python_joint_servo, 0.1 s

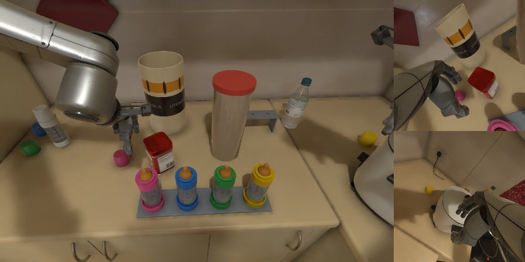R joints 127 81 -114 113 -92 100 -59, 506 -361 283, 0 0 -100, 26 -97 0, 49, tips 13 18 134, 26 84 135, 7 84 135, -11 44 71. L joints 128 75 -125 134 -111 64 -73, 476 253 174, -1 -1 -100, -94 -35 1, 68, tips 12 -9 134, 26 -93 135, 7 -93 136, -11 -43 71. Torso joints 740. Base. Head 10 42. Camera 137 14 545, 73 12 -67, 17 -99 0
right.servo_j([2.211, 1.409, -1.983, 1.969, -1.599, 1.741, -1.036])
right.gripper.move(0.049)
right.move_thumb(0.013, 0.018, 0.134)
right.move_index(0.026, 0.084, 0.135)
right.move_middle(0.007, 0.084, 0.135)
right.move_ring(-0.011, 0.044, 0.071)
left.servo_j([2.242, 1.301, -2.182, 2.345, -1.933, 1.117, -1.275])
left.gripper.move(0.068)
left.move_thumb(0.012, -0.009, 0.134)
left.move_index(0.026, -0.093, 0.135)
left.move_middle(0.007, -0.093, 0.136)
left.move_ring(-0.011, -0.043, 0.071)
torso.move(0.740)
base.move(0.000, 0.000, 0.000)
head.move(0.166, 0.734)

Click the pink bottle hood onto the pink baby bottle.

right.servo_j([2.209, 1.408, -1.984, 1.971, -1.600, 1.739, -1.032])
left.servo_j([2.116, 1.307, -2.168, 2.282, -1.995, 1.199, -1.150])
left.move_index(0.025, -0.092, 0.136)
torso.move(0.741)
